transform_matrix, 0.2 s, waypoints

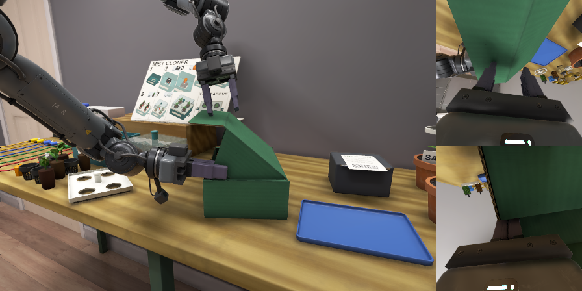R 257 -204 107, 84 -53 -12, 54 84 -1, 6. L 314 -109 229, -8 -45 -89, 83 -52 19, 54. Base. Camera 2 -665 294, 46 86 -24, 88 -48 -2
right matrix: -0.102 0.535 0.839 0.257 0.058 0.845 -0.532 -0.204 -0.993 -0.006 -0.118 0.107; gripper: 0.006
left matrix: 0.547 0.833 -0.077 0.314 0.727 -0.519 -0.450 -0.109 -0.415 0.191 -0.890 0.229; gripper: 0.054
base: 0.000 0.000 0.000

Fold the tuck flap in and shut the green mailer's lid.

right matrix: -0.109 0.533 0.839 0.257 0.057 0.846 -0.530 -0.203 -0.992 -0.011 -0.123 0.107; gripper: 0.000
left matrix: 0.548 0.833 -0.075 0.311 0.727 -0.518 -0.451 -0.107 -0.415 0.192 -0.889 0.223
